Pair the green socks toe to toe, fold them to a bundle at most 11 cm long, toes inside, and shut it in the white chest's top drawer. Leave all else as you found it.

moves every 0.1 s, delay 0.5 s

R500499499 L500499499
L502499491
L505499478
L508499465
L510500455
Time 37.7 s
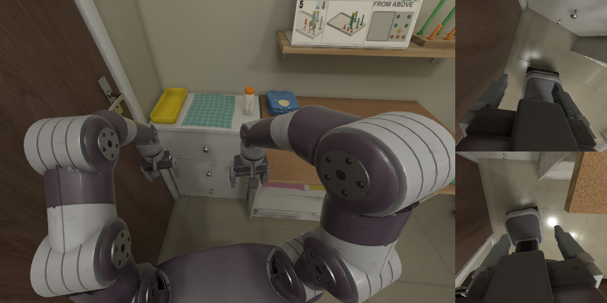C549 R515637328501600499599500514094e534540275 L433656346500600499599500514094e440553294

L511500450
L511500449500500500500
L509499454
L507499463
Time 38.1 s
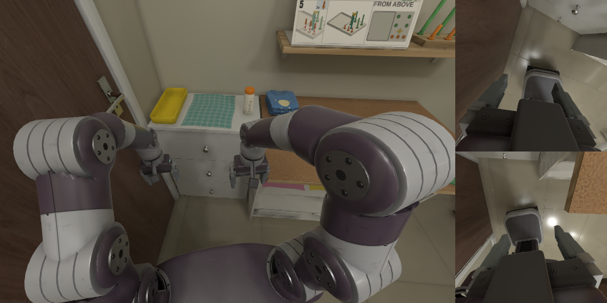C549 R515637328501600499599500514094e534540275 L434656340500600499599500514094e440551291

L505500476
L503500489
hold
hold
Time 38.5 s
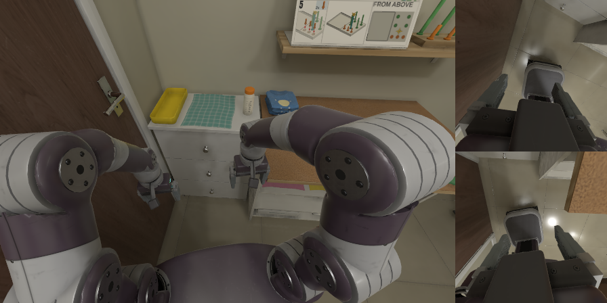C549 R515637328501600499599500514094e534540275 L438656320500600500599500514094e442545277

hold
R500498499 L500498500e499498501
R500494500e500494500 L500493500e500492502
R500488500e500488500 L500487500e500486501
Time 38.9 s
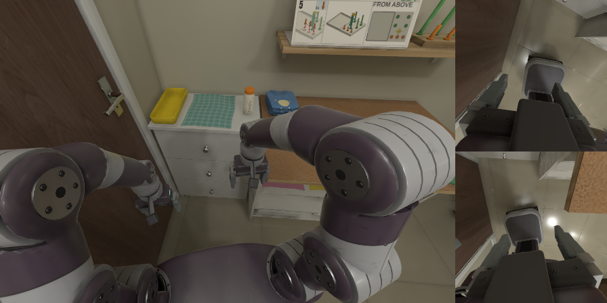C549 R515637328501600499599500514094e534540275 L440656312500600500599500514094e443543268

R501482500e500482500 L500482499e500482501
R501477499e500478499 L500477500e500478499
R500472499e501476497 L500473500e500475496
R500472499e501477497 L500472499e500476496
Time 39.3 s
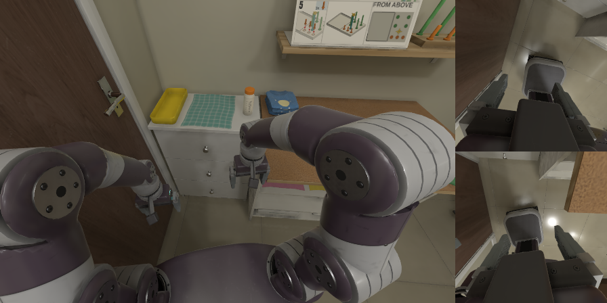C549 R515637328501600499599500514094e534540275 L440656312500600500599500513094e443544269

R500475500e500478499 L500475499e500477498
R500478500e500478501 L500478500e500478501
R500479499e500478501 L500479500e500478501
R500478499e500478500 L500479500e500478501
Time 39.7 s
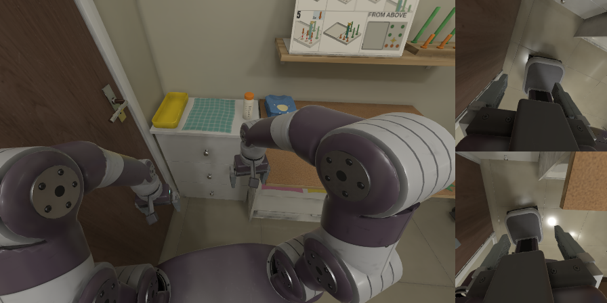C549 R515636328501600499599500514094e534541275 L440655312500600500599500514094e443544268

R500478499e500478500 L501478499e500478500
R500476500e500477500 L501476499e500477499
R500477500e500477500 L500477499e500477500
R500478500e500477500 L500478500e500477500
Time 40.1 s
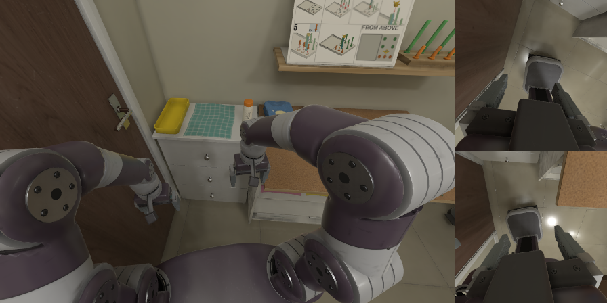C549 R515635328501600499599500514094e535541274 L440654312500600500599500514094e443544268

R500478499e500478500 L500478500e500478500
R501478499e500478500 L500478500e500478500
R501478499e500478500 L500478499e500477500
R500479500e500478501 L500479499e500477501
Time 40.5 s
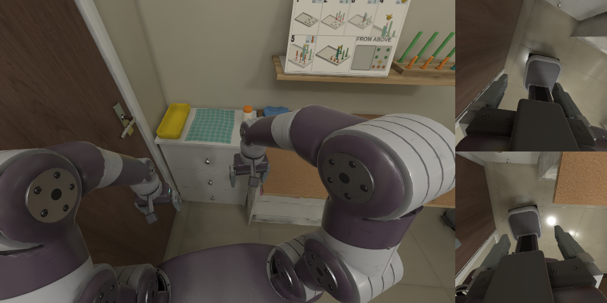C549 R515635328501600499599500514094e535541274 L440654312500600500599500514094e444544267

R500482500e499479503 L500483500e499479504
R500488500e499484503 L500488500e499484504
Re499492501 Le500492502
hold
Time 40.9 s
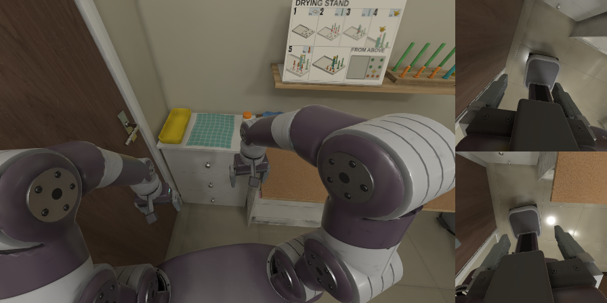C549 R515635328501600499599500514094e535541274 L440654312500600500599500513094e444544268

hold
R500498499
hold
hold
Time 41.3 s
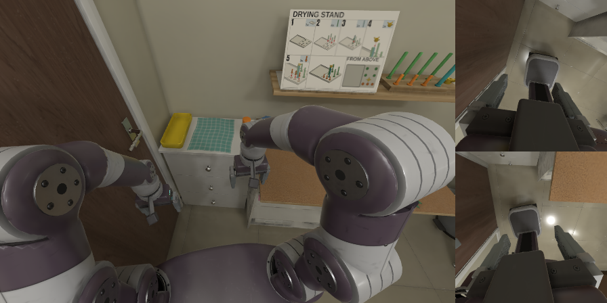C549 R515637328501600499599500514094e534540275 L440656312500600500599500513094e443544269

B500497500
B501492499
B501485497
B502479496
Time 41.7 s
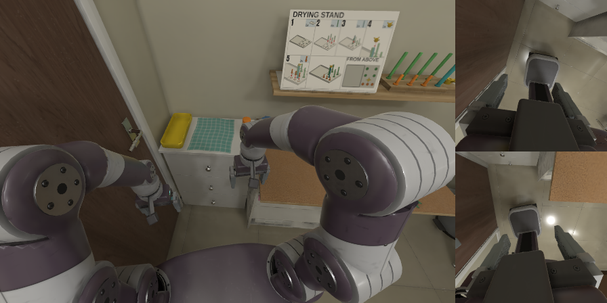C549 R515637328501600499599500514094e534540275 L440656312500600500599500513094e443543269

L503498500 B502473495
B503466494
B503461493
B504455492
B504451492
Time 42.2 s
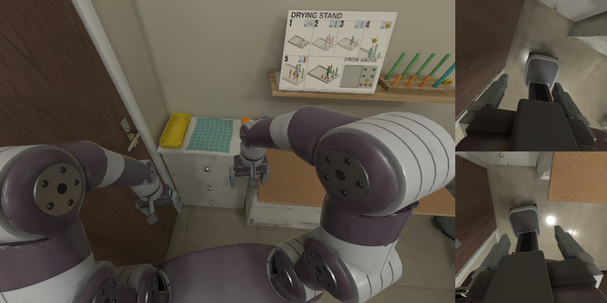C549 R515637328501600499599499514094e535540275 L440656312500600500599500513094e445543270

B505446491
B505441490
B505438489
B505434488
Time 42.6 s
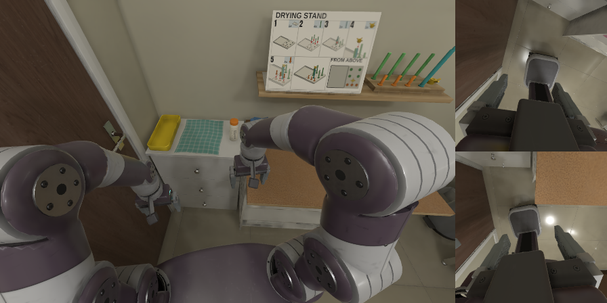C549 R515637328501600499599499514094e535540275 L440656312500600500599500513094e444543269

B505432488
B506430488
B506428487
B506426487
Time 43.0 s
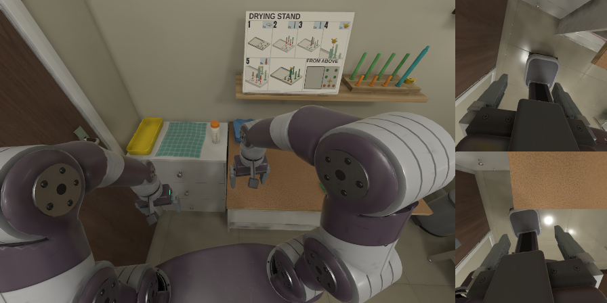C549 R515637328501600499599499514094e535540275 L440656312500600500599500513094e444543269

B505425487
L502499499501500500500 B506426487
L501499499 B506427487
B506427487
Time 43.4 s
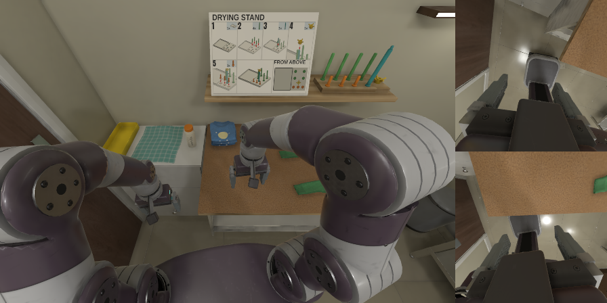C549 R515637328501600499599499514094e534540275 L440656312500600500599500514094e444543269

B505428488
B505431488
B505434488
B505438489
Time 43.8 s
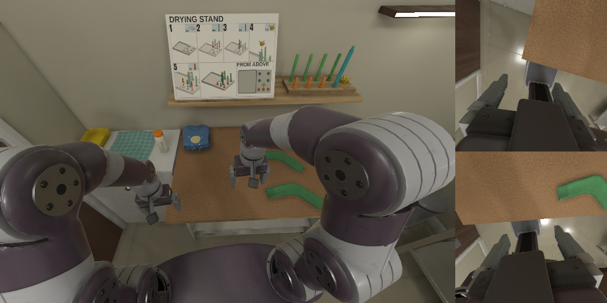C549 R515637328500600499599500514094e534540275 L440656312500600500599500514094e443543269

B505441490
B505446491
B504449491
B504455492
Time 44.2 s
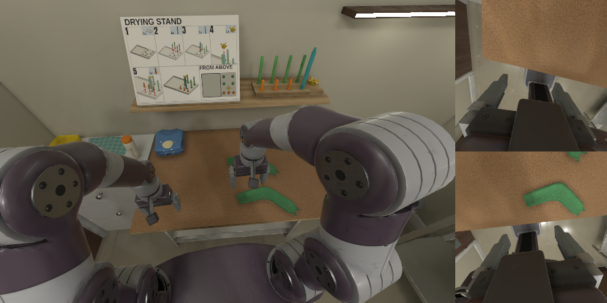C549 R515637328500600499599500514094e534540275 L440656312500600500599500513094e443543268

B503460493
B503465494
B502472495
B502478496
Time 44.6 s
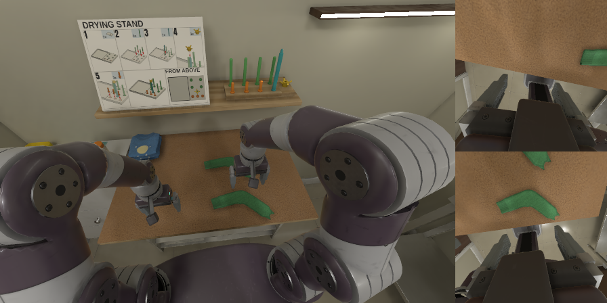C549 R515637328500600499599500514094e534540275 L440656312500600500599500513094e443543269

B501484497
B501491498
hold
hold
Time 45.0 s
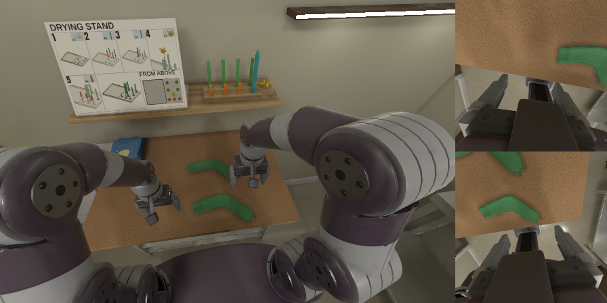C549 R515637328500600499599500514094e534540275 L440656312500600500599500514094e443543269

hold
hold
hold
R497506506500504500495 L501502511500499500495
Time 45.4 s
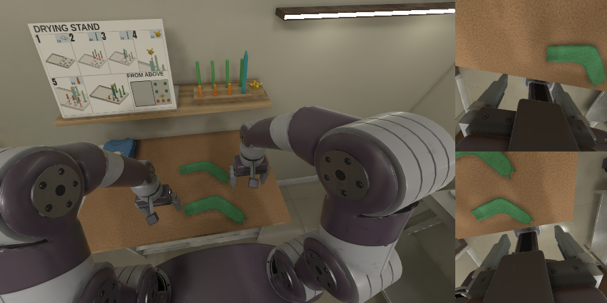C549 R514637328500600499599500514094e533540275 L439656312500600500599500514094e443543269

R492512513500508500487 L500506523501499500487
R487518521500511500500 L500509534501499500500
R485521525500513500492 L500511541502498500492
R484524526500515501500 L501512545502497500500
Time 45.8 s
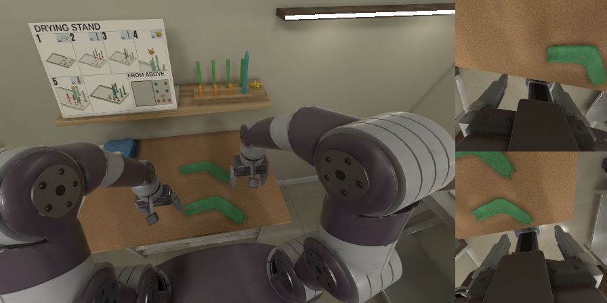C549 R515637328501600499599499514094e534540275 L440656312500600500599500513094e444543269

R483525527501516501491 L501512546502497500491
R483525528501516500500 L501511547503498500500
R483525528501516500492 L500511547503498500492
R483525528501516501500 L500512547503498500500
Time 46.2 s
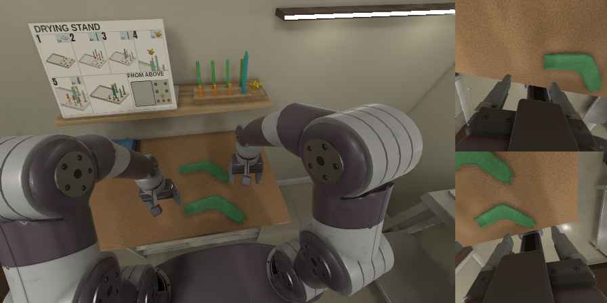C549 R512642334501600499600499504081e531542283 L440658320500600501599500515081e443545277

R482525528501517501491 L501512547503498500491
R482525527501517501500 L501512547503497500500
R483524527502516501493 L501511546503497500493
R484523526502515500500 L501510544502498500500
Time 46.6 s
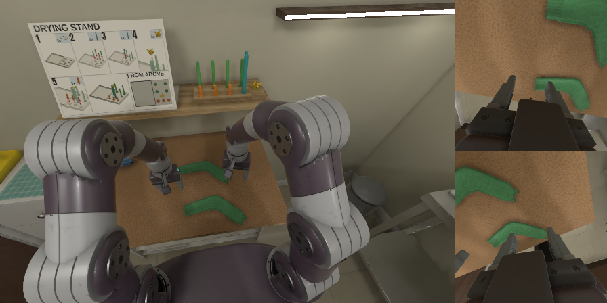C549 R505652345501600498598499481064e524549297 L440664340500600503598500519064e443553292

R485521524501514500496 L501509540502498500496
R488517519501511501500 L500508533
R491512514501508501500 L500506524502499501500
R495505507 L500502513
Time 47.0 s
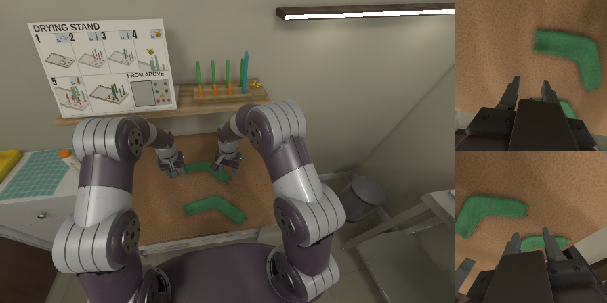C549 R498664357500600498591499458047e518559310 L441669360500600506598499522047e443563306

R499501501501502500500 L501499504502500500500
hold
hold
R500499500
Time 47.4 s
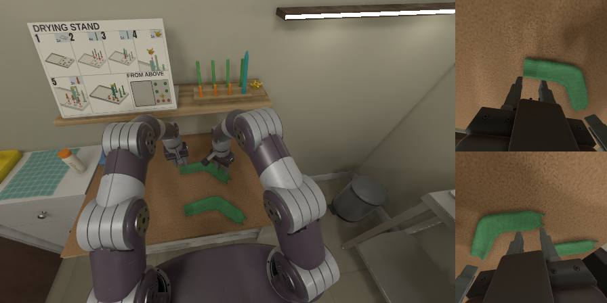C549 R492673367500600499580499441036e513569319 L441674377499600507597499525036e443575316

hold
hold
hold
L500498499
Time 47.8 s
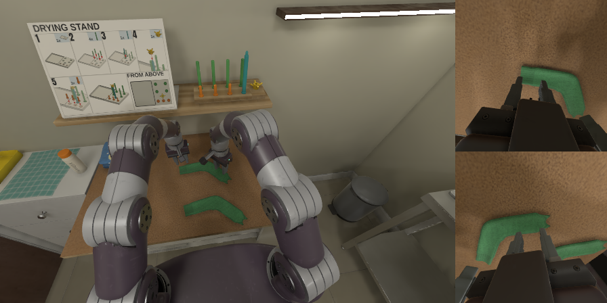C549 R491675369500600500578500437036e512571321 L441675380499600509597499525036e444577318

hold
hold
hold
R503509499500502500500 L503509498497500500500
R506519499500503500500 L506520498495499499500
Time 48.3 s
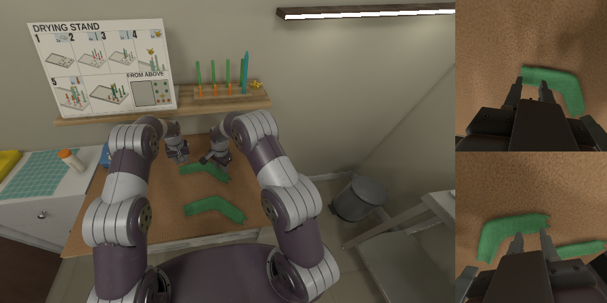C549 R491675369500600500578500437036e512571321 L441675380499600509597499525036e444577318

R507525500500504500500 L507525498494499499500
R505525500500504501500 L506524498495500499500
R503521499 L504521498
R502516498 L502517499
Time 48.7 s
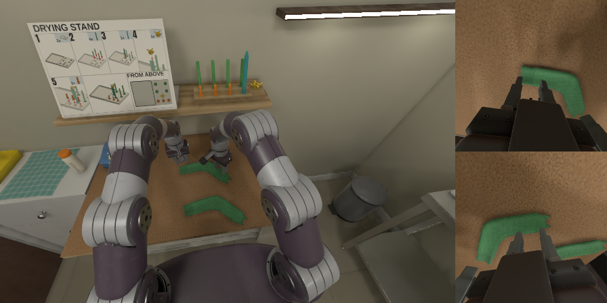C549 R491675369500600500578500437036e512571321 L441675380499600508597499525036e444577318

R501512498 L501512499500500500500
R501508499 L500508499
R501508499 L500504499
L500504499
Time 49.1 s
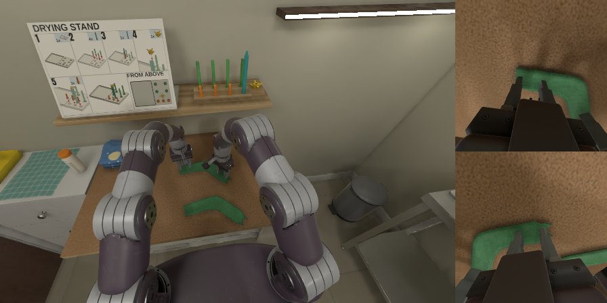C549 R493686369500600500574500433036e512577324 L444686379500600500597500526036e444586322

hold
R501508499500500500500
hold
hold
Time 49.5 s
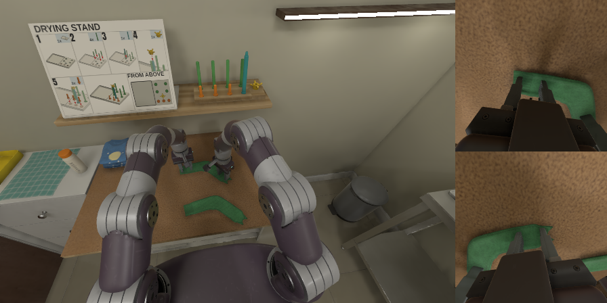C549 R493689370500600500574500433036e511580327 L444690380500600500597500526036e445590325

R499505500500500500490 L502503500500500500490
R498503501500500500490 L504502500500500500490
R496502503500500500490 L505501500500500500491
R496502503500500501490 L506501500500500499490
R496502503500500501490 L506501501500500499492
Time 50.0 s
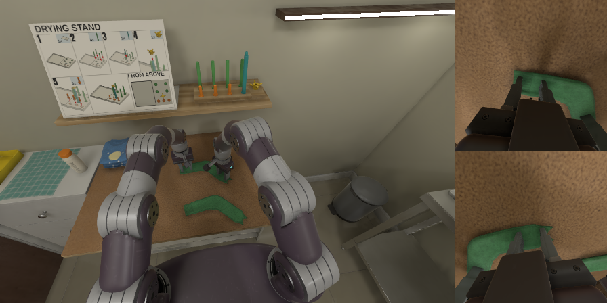C549 R493689371500600500574500433036e511580327 L444690381500600500597500526036e445590326

R496502503501500500490 L506501501500500500492
R495502503 L505501500
R496502503 L505501500500500500495
R497502502 L504501500
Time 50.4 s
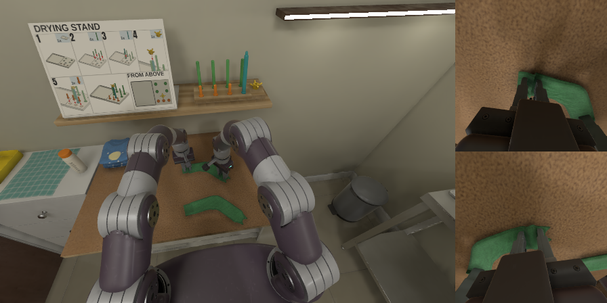C549 R492689371501600499574499433026e511581327 L445690381500600500597500526016e445590325

R499500500500500501492 L502500500
R500495499500500501492 L501494499
R500487498500500500495 L501486499
R501475495 L502475495
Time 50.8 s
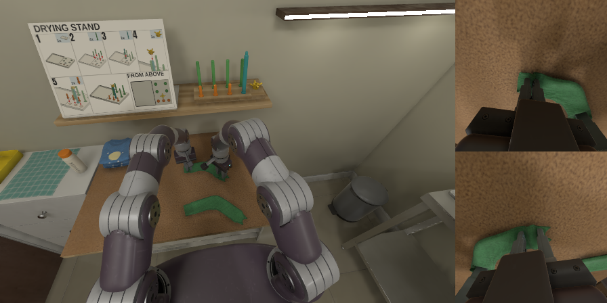C549 R491689372501600500574500433021e510582327 L447690381499600500597500526003e446590325

R503467491 L503467490
R505466483 L505466482
R507471479 L506470478
R505483485 L504482484
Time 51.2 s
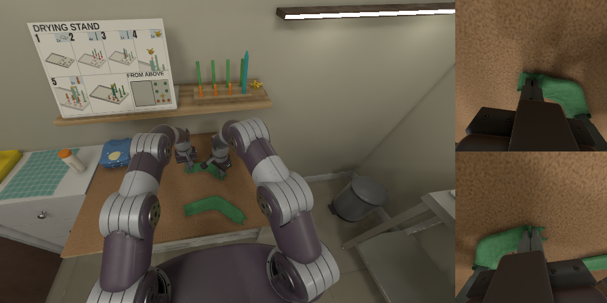C549 R490687372500600500574500433003e510581326 L448688381500600500597500526003e447590324

R502494494
hold
hold
hold
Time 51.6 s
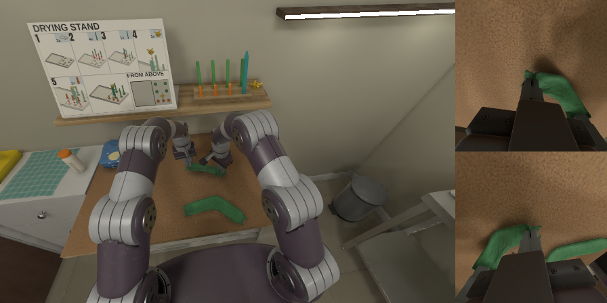C549 R492675367500600501574501433003e512571321 L449676376500600501597500526003e447579319

hold
hold
hold
hold
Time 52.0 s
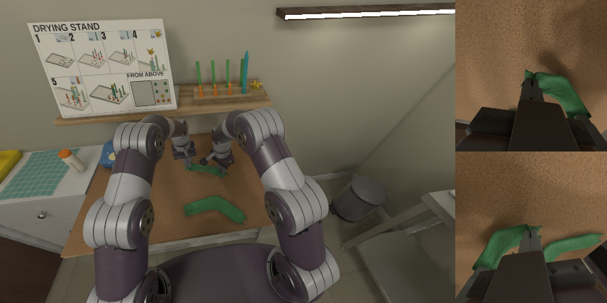C549 R492672365500600500574500433003e513567317 L450673373500600500597500526003e448575316

R505499490500499500500 L504499490
R510499480500498500500 L509499479500499500500
R514498472500497500500 L512499470500498500500
R517499467500496500500 L514499465
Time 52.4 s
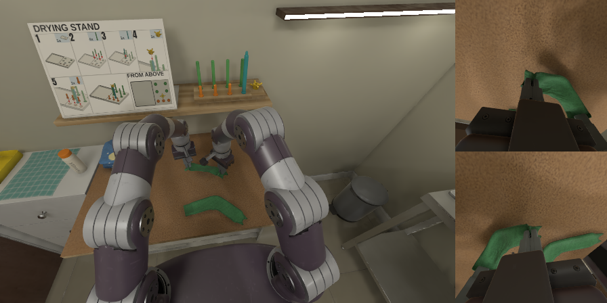C549 R492672365500600500574500433003e513567318 L450673374500600500597500526003e448575316

R518499465499496500500 L515500462499498500500
R519500463499495499500 L516500460
R519500462500495499500 L517500459499498500500
R519502461500495500500 L516501459
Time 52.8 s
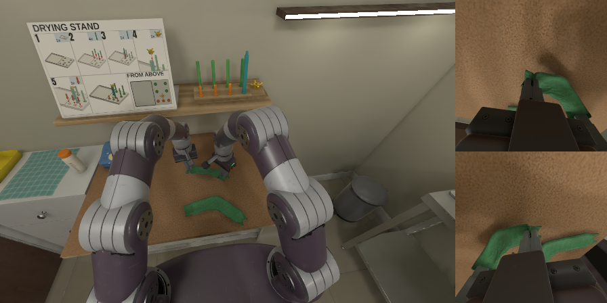C549 R495672359500600500575500434003e514565315 L452673368500600500596500527003e449572314

R515509463499496500500 L513508461500498499500
R510517466 L509516464
R504522472 L503523471
R500524478 L499526476499500500500
